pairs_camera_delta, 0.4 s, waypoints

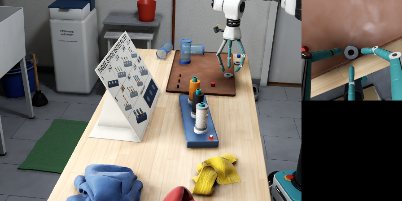R 365 -151 1998, 0 89 46, 91 -20 38, 53, tips 0 -32 200, 28 16 199, -29 16 200. Base. Camera 1642, 0 -89 -46

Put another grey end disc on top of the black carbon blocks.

position x=-4 y=+7 z=+3 rotation rx=-0.1 ry=+29.0 rz=+14.9 grip=+1 thumb thumb_x=+0 thumb_y=+0 thumb_z=+0 index index_x=+0 index_y=+0 index_z=+0 middle middle_x=+0 middle_y=+0 middle_z=+0 | base forward=+0 left=+0 turn_left=+0.0
